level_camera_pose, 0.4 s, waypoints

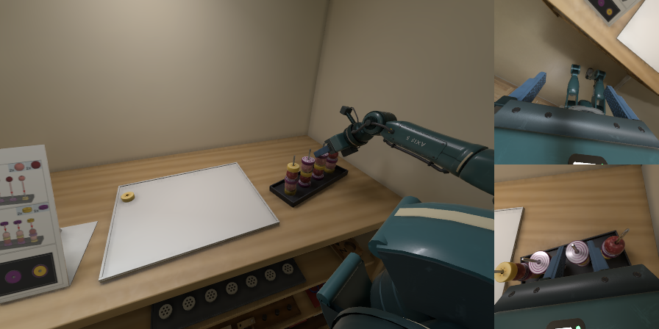R 263 331 637, -38 71 60, 84 0 54, 41. L -363 124 53, 0 100 0, 75 0 66, 110. Base. Head -41 31. Camera 447, 0 51 86, 100 0 0
R566583409462571560584500554041 L409531263500600500575500566110 B500500500 E500500

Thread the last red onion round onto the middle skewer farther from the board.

R566583409462571560584500554053
